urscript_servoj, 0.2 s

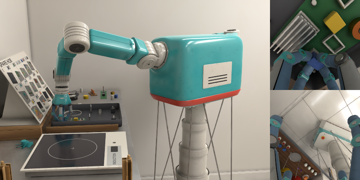R joints 72 77 -68 121 -87 84 81, 390 -303 928, -1 1 -100, -93 37 1, 126, tips 0 -73 123, 72 0 123, 0 72 123, -72 0 123. L joints 42 109 -74 112 -87 55 -102, 283 576 836, -4 8 -100, -47 -88 -5, 10, tips 0 13 122, 15 0 122, 0 -11 122, -18 0 123. Torso joints 416. Base. Camera -975 1045 1296, 80 -56 -24, -58 -82 0
servoj([1.2533, 1.3417, -1.1924, 2.1154, -1.5240, 1.4615, 1.4196]) # right
rq_move(0) # right
set_thumb([0.000, -0.073, 0.123]) # right
set_index([0.072, 0.000, 0.123]) # right
set_middle([0.000, 0.072, 0.123]) # right
set_ring([-0.072, 0.000, 0.123]) # right
servoj([0.7285, 1.9054, -1.2988, 1.9519, -1.5269, 0.9638, -1.7856]) # left
rq_move(234) # left
set_thumb([0.000, 0.013, 0.122]) # left
set_index([0.015, 0.000, 0.122]) # left
set_middle([0.000, -0.011, 0.122]) # left
set_ring([-0.018, 0.000, 0.123]) # left
set_torso([0.416])
set_base([0.000, 0.000, 0.0000])

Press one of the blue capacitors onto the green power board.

servoj([1.2553, 1.3370, -1.1930, 2.1133, -1.5242, 1.4642, 1.4220]) # right
servoj([0.7203, 1.8879, -1.3059, 1.9405, -1.5377, 0.9641, -1.7813]) # left
rq_move(255) # left
set_thumb([0.000, -0.002, 0.114]) # left
set_index([-0.005, 0.000, 0.110]) # left
set_middle([0.002, 0.009, 0.109]) # left
set_ring([0.003, 0.000, 0.111]) # left
set_base([0.000, 0.000, 0.0003])
